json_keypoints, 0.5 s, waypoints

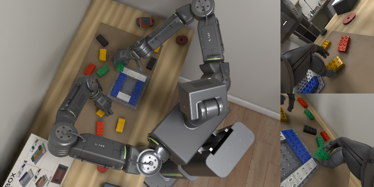R 463 -73 84, 0 -1 -100, 80 60 0, 27, tips 13 18 105, 21 58 105, 5 58 105, -8 36 47, -18 35 43. L 370 144 52, 0 0 -100, 100 8 0, 50, tips 13 -8 105, 20 -71 105, 5 -71 105, -8 -34 56, -18 -33 50. Base. Camera 137 322 1346, 12 -27 -96, -73 -67 10
{"right": {"points": [462.6, -72.1, 204.1, 443.9, -87.0, 84.2, 481.2, -58.7, 84.0], "thumb": [13.3, 18.3, 104.7], "index": [20.6, 57.8, 105.0], "middle": [5.2, 57.7, 105.4], "ring": [-8.5, 36.2, 47.3], "little": [-18.3, 34.7, 43.1]}, "left": {"points": [370.1, 144.0, 171.7, 404.7, 146.7, 51.5, 334.6, 141.1, 51.8], "thumb": [13.0, -8.1, 104.9], "index": [20.1, -71.1, 105.3], "middle": [5.4, -71.0, 105.4], "ring": [-8.4, -33.6, 55.6], "little": [-18.0, -32.8, 50.2]}, "base": [0.0, 0.0, 0.000]}

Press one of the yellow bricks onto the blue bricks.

{"right": {"points": [398.5, -34.5, 204.9, 392.4, -49.6, 84.9, 403.2, -19.7, 84.8], "thumb": [14.6, 34.0, 101.3], "index": [18.9, 50.3, 104.1], "middle": [5.3, 50.2, 103.0], "ring": [-8.6, 36.0, 46.9], "little": [-18.0, 34.8, 43.2]}, "left": {"points": [370.1, 144.3, 171.7, 404.7, 146.8, 51.5, 334.7, 141.3, 51.8], "thumb": [13.1, -7.8, 104.9], "index": [20.2, -71.3, 105.3], "middle": [5.4, -71.1, 105.5], "ring": [-8.5, -33.6, 54.8], "little": [-17.3, -33.0, 50.3]}, "base": [0.0, -0.1, 0.000]}
